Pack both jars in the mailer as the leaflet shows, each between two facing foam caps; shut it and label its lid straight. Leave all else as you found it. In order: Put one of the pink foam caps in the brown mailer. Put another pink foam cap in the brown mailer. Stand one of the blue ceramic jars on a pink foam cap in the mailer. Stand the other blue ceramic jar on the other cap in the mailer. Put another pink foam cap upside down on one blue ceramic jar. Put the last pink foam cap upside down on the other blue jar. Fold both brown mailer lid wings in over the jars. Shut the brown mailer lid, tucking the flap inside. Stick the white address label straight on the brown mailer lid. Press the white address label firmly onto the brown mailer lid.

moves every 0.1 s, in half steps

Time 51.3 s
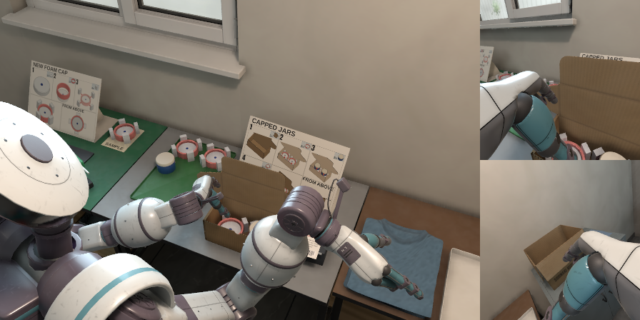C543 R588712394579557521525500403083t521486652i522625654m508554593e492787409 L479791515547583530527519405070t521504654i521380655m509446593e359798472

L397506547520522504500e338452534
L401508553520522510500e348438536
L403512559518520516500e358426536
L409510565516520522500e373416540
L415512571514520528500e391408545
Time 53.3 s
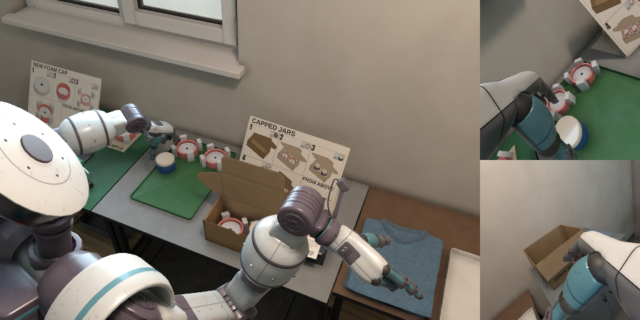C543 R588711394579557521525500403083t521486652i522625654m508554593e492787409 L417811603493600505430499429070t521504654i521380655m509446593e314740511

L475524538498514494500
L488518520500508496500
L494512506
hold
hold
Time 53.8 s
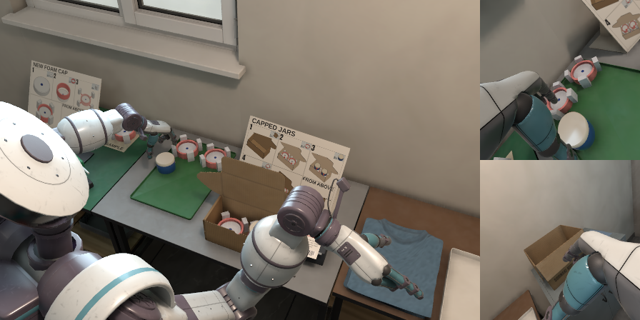C543 R588711394579557521525500403083t521486652i522625654m508554593e492787409 L415814606496600505426500432070t521504654i521380655m509446593e315741511

hold
L500516502
L500532504
L502544504500500502500
L502542504
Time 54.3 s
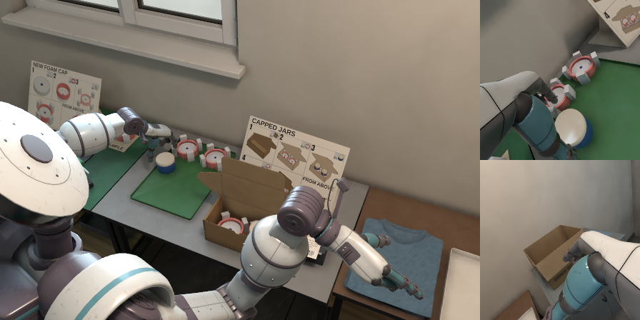C543 R588711394579557521525500403083t521486652i522625654m508554593e492787409 L415820607495600505426500432070t521504654i521380655m509446593e316743511

L502542502
L498540500
L500534500
L500530500
L500520500
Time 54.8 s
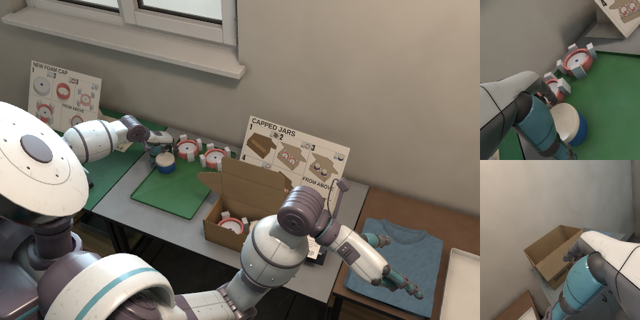C543 R588711394579557521525500403083t521486652i522625654m508554593e492787409 L415829607495600505426500432070t521504654i521380655m509446593e319747510

hold
hold
hold
Lt500498500i500502500
Lt500495500i500506500
Lt500492500i500509500
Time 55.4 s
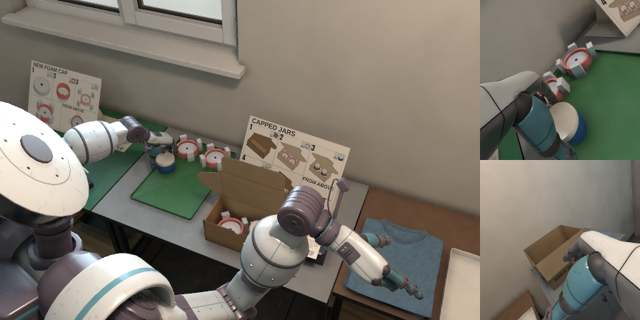C543 R588711394579557521525500403083t521486652i522625654m508554593e492787409 L415829607495600505426500432064t521500654i521385655m509446593e319748510

Lt500490500i500510500
Lt500491500i500510500
Lt500491500i500510500
Lt500491500i500496500
Lt500497500i501504500m500500499
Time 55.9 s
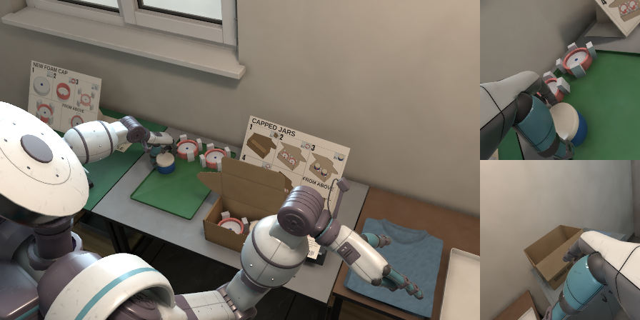C543 R588711394579557521525500403083t521486652i522625654m508554593e492787409 L415829607495600505426500432050t521489654i521391655m509446593e319748510

Lt501491500i502513500m500500496
Lt501487499i502522499
Li502519499m500500496
Lt501482498i502519498m500500496
L500492500t501481499m500500496
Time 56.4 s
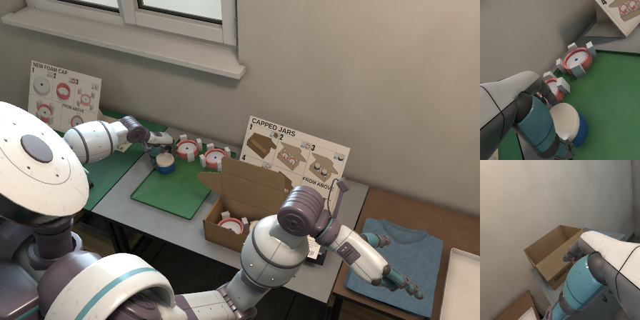C543 R588711394579557521525500403083t521486652i522625654m508554593e492787409 L415830607495600505426500432049t522491653i522396655m509446586e319748510

L500480500m500500496
L500468500i501518499m500500496
L500468500
L500476498t500480499m500500496
hold
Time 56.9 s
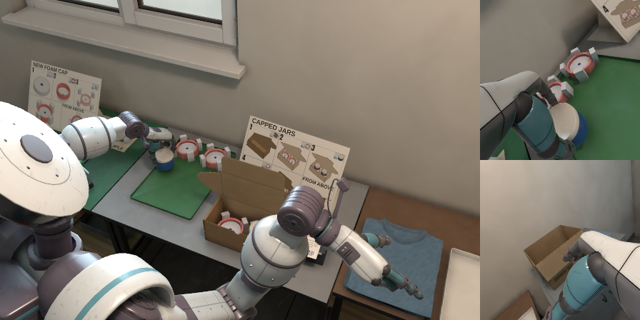C543 R588711394579557521525500403083t521486652i522625654m508554593e492787409 L415823607495600505427500432049t522490653i521396655m509446580e318746510

L500496500
Lt500481499m500498499
L500498500
L500494498
L500482500
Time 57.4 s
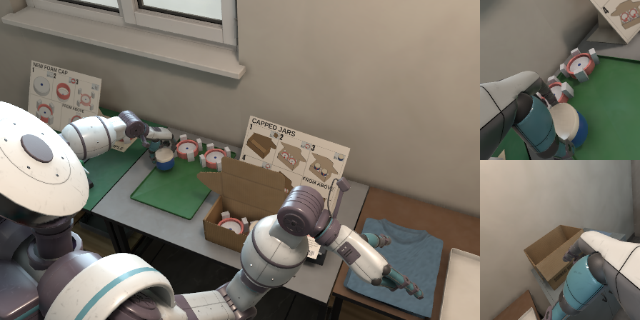C543 R588711394579557521525500403083t521486652i522625654m508554593e492787409 L415823607495600505426500432050t522490653i521396655m509444579e318745510

L500468500
L500452496500502500500
L502444486500506500500
L511446462502514498500
L519454436502520498500e460468493
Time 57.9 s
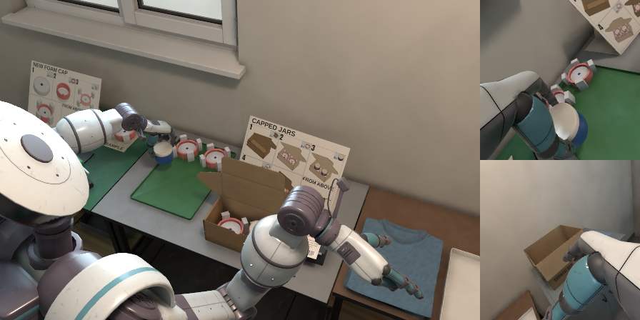C543 R588711394579557521525500403083t521486652i522625654m508554593e492787409 L416811602496600507422501437050t522490653i521396655m509444579e313741510

L521460412500526498500e452464489
L521460398500528498500
L521462390500530498500
L523466388498528498500
L527466388498526500500
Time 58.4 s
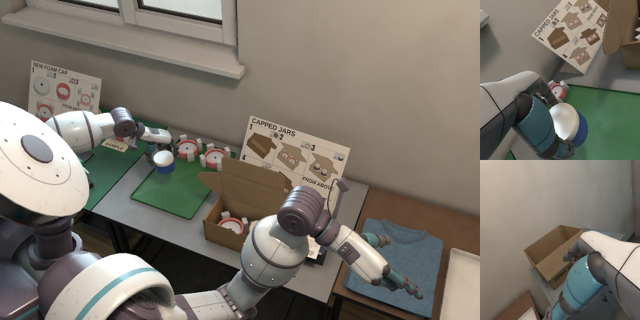C543 R588711394579557521525500403083t521486652i522625654m508554593e493787409 L422802576499600509410503457050t522490653i521396655m509444579e301732507

L531470390498524500500
L537470392496522500500
L543474395496518502500
L555478399496516502500
L567480405496512502500
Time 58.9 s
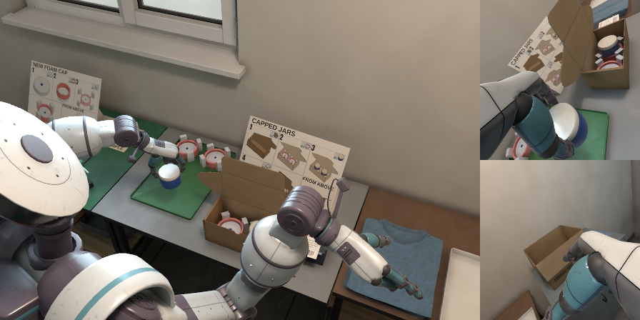C543 R588711393580557521525500403083t521486652i522625654m508554593e493787409 L433795550499600508404501473050t521490653i521396655m509444579e299730506

L577484411496508502500e546534517
L583486419498506502500
L591488427498504502500
L595492431
L601494437498502500500
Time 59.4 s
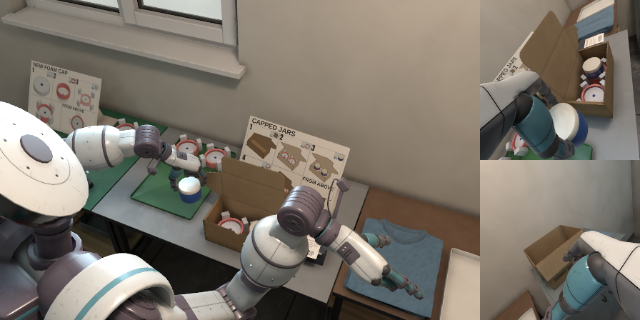C543 R588711394579557520525500403083t521486652i522625654m508554593e492787409 L455792531498600506403499476050t522490653i521396655m509444579e315742510

L603496443
L603498447500502498500
L601500451
L591502459
L576506467e578526503
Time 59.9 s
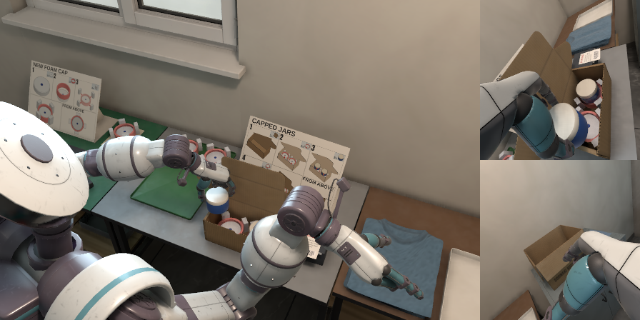C543 R588711394579557521525500403083t521486652i522625654m508554593e492787409 L480793519498600506403500477050t521490653i521396655m509444579e340756513

L554508477502502498500
L536508484
L516508492
L506500496
hold
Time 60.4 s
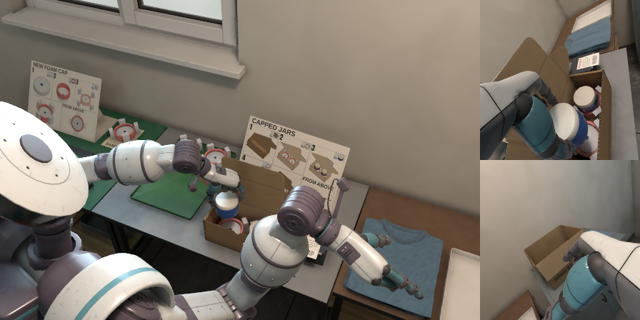C543 R588711394579557521525500403083t521486652i522625654m508554593e492787409 L486794516499600507402501478050t522490653i521396655m509444579e349758513

hold
hold
L502512504
L504526508
L504542512
L504548512
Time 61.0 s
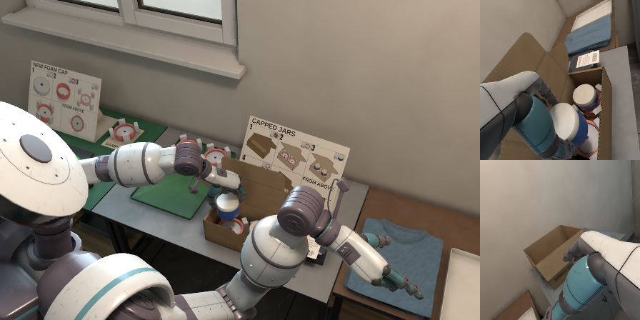C543 R588711394579557521525500403083t521486652i522625654m508554593e492787409 L487799517499600507402501478050t521490653i521396655m509444579e349760512

L502558508
L502566502
L500568500
L500564500
L500548500
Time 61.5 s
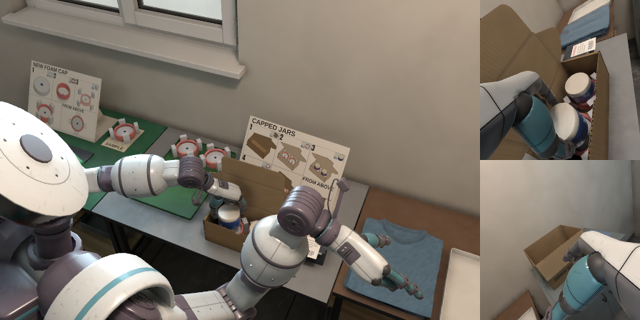C543 R588711394579557521525500403083t521486652i522625654m508554593e492787409 L487815518499600507402500478050t521490653i521396655m509444579e348766508

L500536500
L500526500
L500524500
L500522500
L500520500
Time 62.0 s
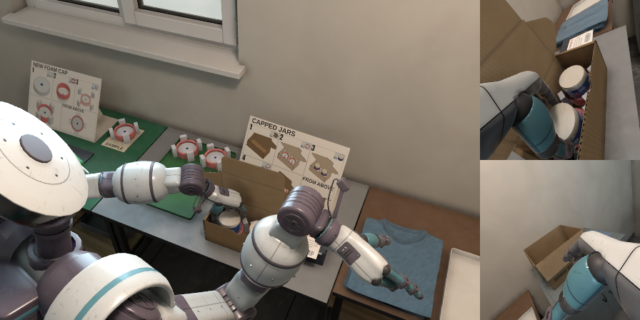C543 R588711394579557521525500403083t521486652i522625654m508554593e492787409 L487823518499600507402501478050t522490653i521396655m509444579e348768505

L502510502
L506502504
L508498506e508494508
L508498506
hold
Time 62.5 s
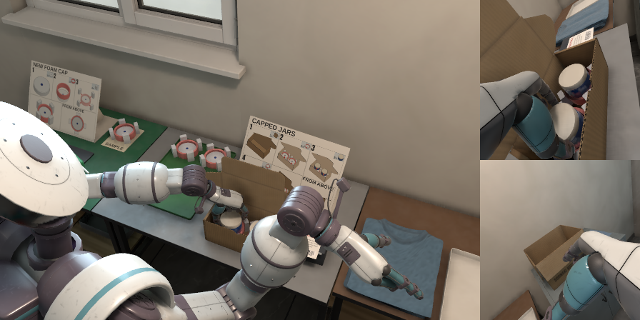C543 R588712394579557521525500403083t521486652i522625654m508554593e492787409 L489824519499600507402501478050t522490653i521396655m509444579e349768506

L502498502500500500500t500486499i501514499
Lt500495500i500505500
Lt500501500i500499500
hold
L500500500t500501500i500499500
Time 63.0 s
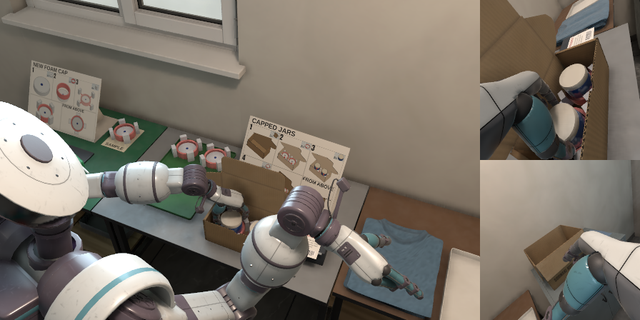C543 R588711394579557521525500403083t521486652i522625654m508554593e492787409 L489824520499600507402501478053t522492653i521393655m509444579e350768506

hold
Lt500503500i500497500
Lt500507500i500493500m500501504
Li501492500m500502508
Lt500504500i501495500m500502509
L500498500t500501500i500499500m500501508
L500486500m500500506
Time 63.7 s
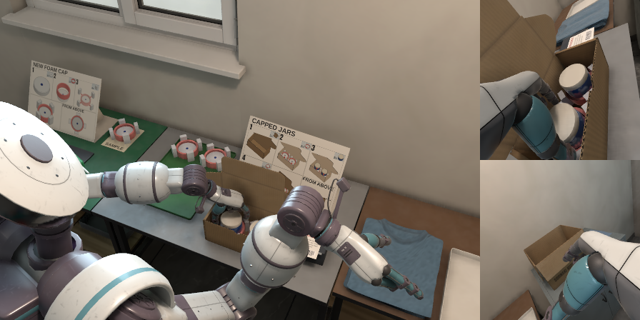C543 R588711394579557521525500403083t521486652i522625654m508554593e492787409 L489824519499600507402500478063t521499653i522385655m509446589e350768506

L500472500
L500458500
L500452500
L500436500
L500424500
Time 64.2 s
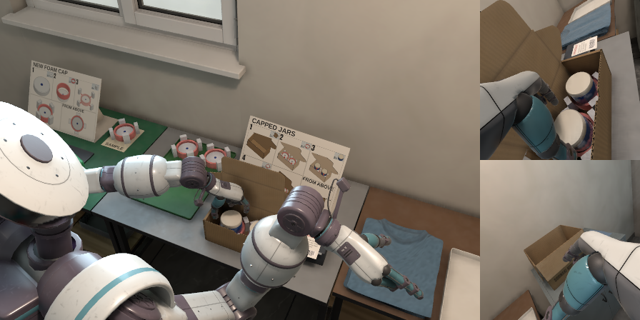C543 R588711394579557521525500403083t521486652i522625654m508554593e492787409 L489813519499600507402501478063t521499653i521386655m509446592e350765509

L498420498
L496430492
L496446490
L498462492
L498482496
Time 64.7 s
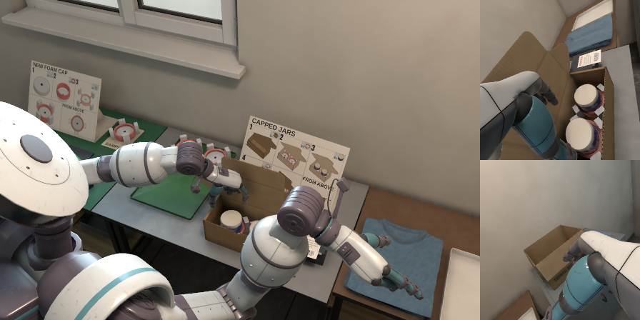C543 R588711393579557521525500403083t521486652i522625654m508554593e492787409 L488797518499600507402501478063t521499653i521386655m509446592e350760512

hold
hold
hold
L498484494t500497500i500503500
L492470490t500494500i500507500
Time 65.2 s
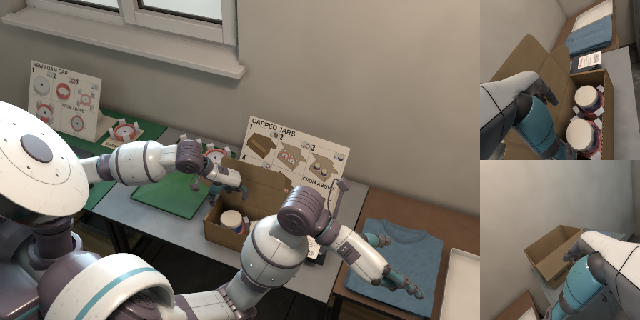C543 R588711394579557521525500403083t521486652i522625654m508554593e492787409 L488795517499600507402501478060t522497653i521388655m509446592e350760512

L472456494510504496500t500491500i500509500
L448456501518506494500t500489500i500510500e438468507
L424454515526508490500t500489500i500511500
L410456531530510488500t500490500i500511500
L405466549528510490500t500490500i501511500
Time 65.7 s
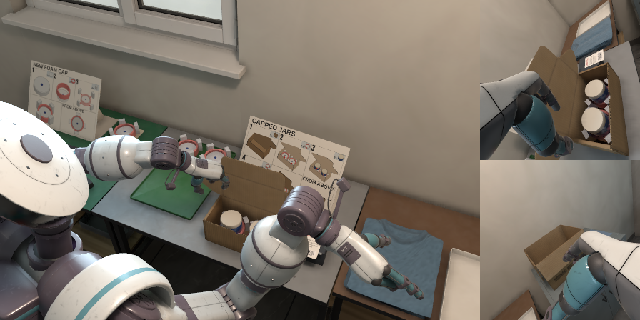C543 R588711394579557521525500403083t521486652i522625654m508554593e492787409 L472783522507596526402511486036t522482653i521404655m509446592e333751513

L411476563526506492500t500491500i501510500
L421488579522502494500t500491500i501511500
L433498589518500496500t500491500i501505500
L443508599514496498500t500496500i500501500
L455516603512494500500t500493498i501509498m500500499
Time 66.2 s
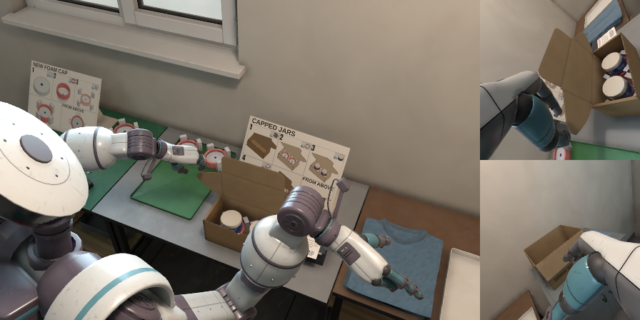C543 R588711393579557521525500403083t521486652i522625654m508554593e492787409 L454782544511590542402517488019t522470653i523415655m509446592e310739509

L465522606508492502500t500499500i500501500m500500501e484478500
L473524608506492504500
L479528610506490504500t501488498i502510498m500500499
L485536608504490506500t500499500i500500501m499500500
L491536610504490506500t500495499i500504499
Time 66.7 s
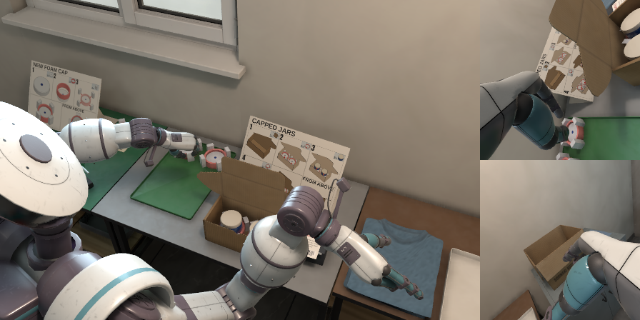C543 R588711394579557521525500403083t521486652i522625654m508554593e492787409 L448789572504589546403514482009t522463652i524421654m508446592e310737510

L497534610504488506500t499505501i499494501m500500501
L501538608504488506500
L503538608504488506500
L505540608506488508500
L507540606506490508500
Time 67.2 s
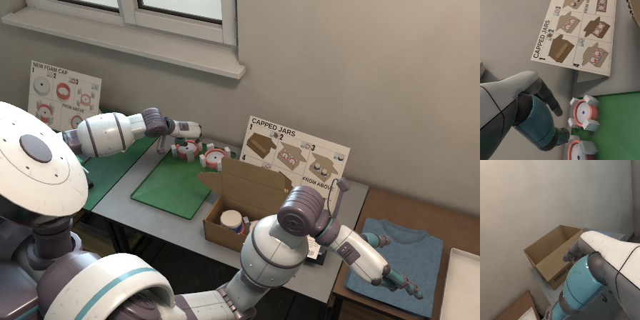C543 R588711394579557521525500403083t521486652i522625654m508554593e492787409 L448798600494587549404509472014t521466653i523418655m509446593e324742514

L509542606508490506500
L509542606510490506500e574516517
L509542604512490506500
L509540602514492504500
L507540592518494502500
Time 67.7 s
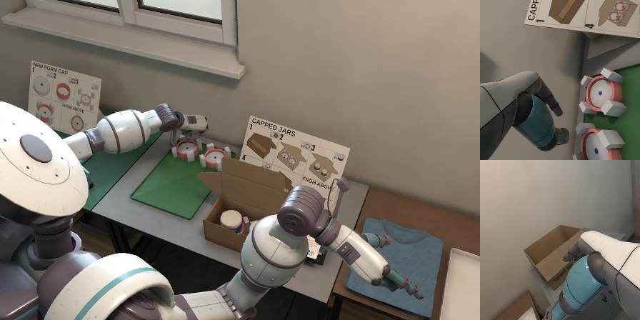C543 R588711394579557521525500403083t521486652i522625654m508554593e492787409 L449809627486583554406507466014t521467653i523418655m509446593e343746519

L505536578520496500500
L503530554518498500500
L502524532512500500500
L502514512508500500500
L502506502
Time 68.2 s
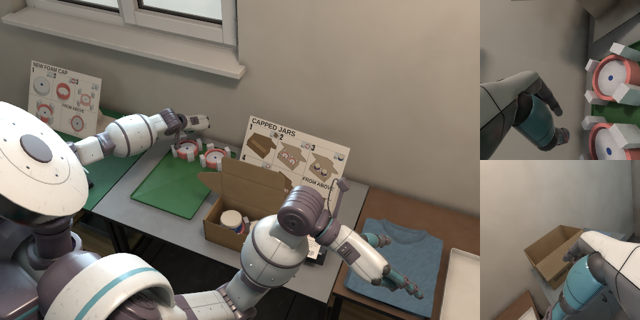C543 R588711394579557521525500403083t521486652i522625654m508554593e492787409 L449815637485577562407510465014t521467653i523418655m509446593e353750518

hold
hold
hold
L500514500
L500526500
L498540500
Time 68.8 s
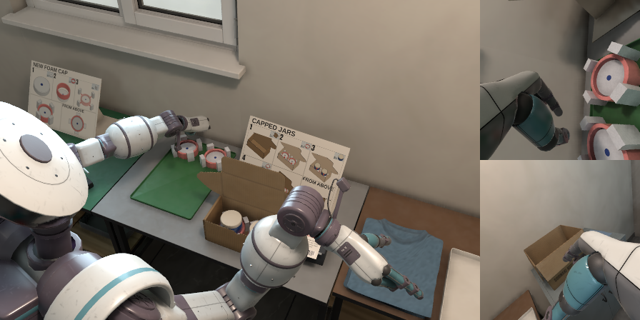C543 R588711393579557521525500403083t521486652i522625654m508554593e492787409 L449817637485576563407511465014t521467653i523418655m509446593e354751518

L498542502
L500540500
L500536500
L500530500
L500530500
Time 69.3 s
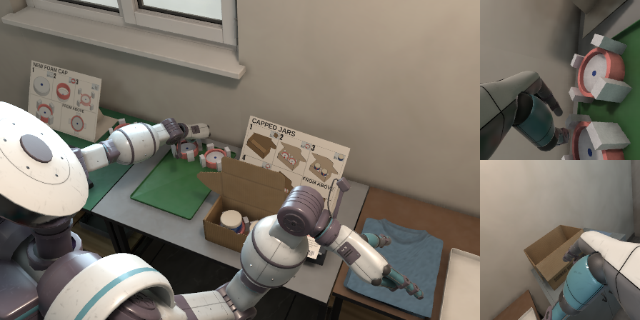C543 R588711394579557521525500403083t521486652i522625654m508554593e492787409 L449826637485576563407510465014t521467653i523418655m509446593e358755516

L500528500
L500526500
hold
L500506500
hold
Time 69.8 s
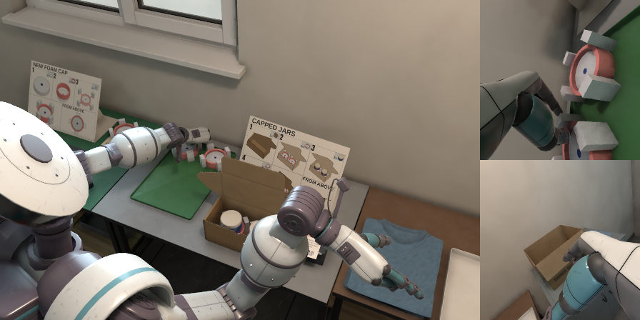C543 R588711394579557521525500403083t521486652i522625654m508554593e492787409 L449831638485576563407510465014t521467653i523418655m509446593e360756515

Lt500498500i500501500
Lt500495500i500504500
Lt500495500
Lt500496500i500504500
Lt500496500i500504500
Lt500496500i501504500
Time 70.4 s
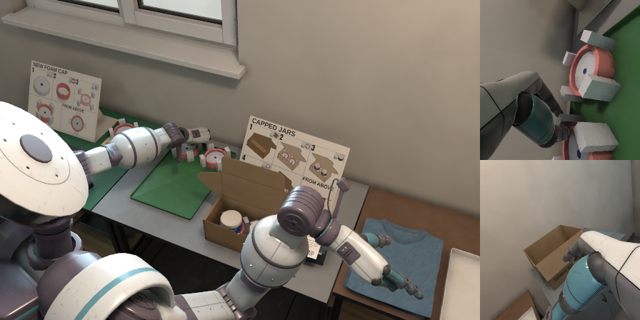C543 R588711394579557521525500403083t521486652i522625654m508554593e492787409 L449831637485576563407510465006t521461653i523423655m509446593e360756515

Lt500496500i501505500
Lt500501500i500501500
Lt500497499i500504499m500500498
Lt500496498m500501496
Lt501494499i501505499
Lm500500496
